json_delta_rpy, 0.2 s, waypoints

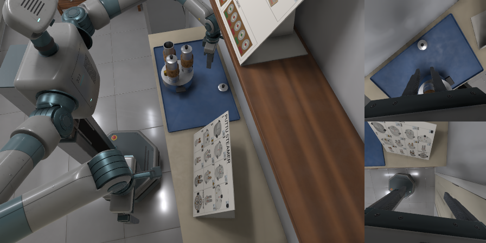R 370 -476 474, 0 0 -100, 0 -100 0, 128. L 653 261 202, -1 0 -100, -32 -95 0, 34. Base. Camera 531 -618 1209, -3 47 -88, 100 -1 -4

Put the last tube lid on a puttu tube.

{"right": {"position": {"x": 0.1, "y": 0.2, "z": 0.0}}, "left": {"position": {"x": 43.7, "y": -13.3, "z": -54.0}, "rotation": {"roll": -0.1, "pitch": -0.9, "yaw": 2.5}}}
